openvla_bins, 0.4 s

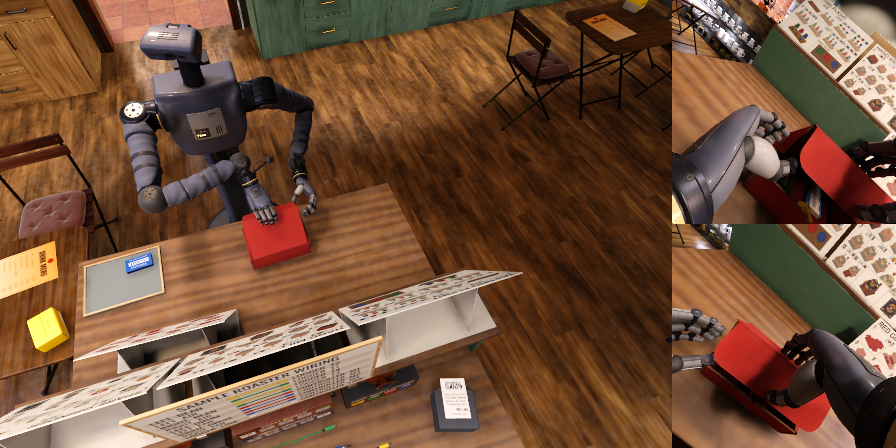R -251 -39 1503, 12 60 79, 50 65 -57, 62, tips 15 9 125, 21 86 125, 4 85 125, -12 81 121, -27 82 109. L -145 -59 1565, -39 87 -30, -92 -33 23, 36, tips 14 -21 124, 21 -72 125, 4 -73 125, -13 -73 122, -27 -75 109. Base. Camera 1382, -1 -57 -82

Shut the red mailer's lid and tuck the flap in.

128 128 128 128 128 128 157 128 128 128 128 127 128 128 128 128 128 128 128 128 128 128 150 114 128 153 206 173 96 128 128 128 128 128 128 128 128 128 128 128 128 128 128 128 128 128 128
